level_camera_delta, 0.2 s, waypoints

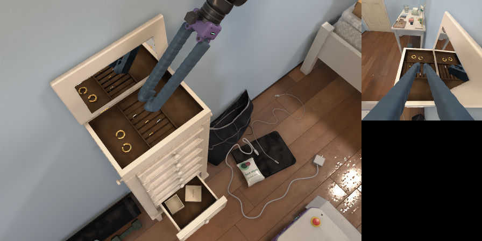R -139 884 496, -59 71 -38, -54 1 84, 13. Camera 1912, -4 90 43, 100 5 0

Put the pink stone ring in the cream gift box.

R499511497500490501500
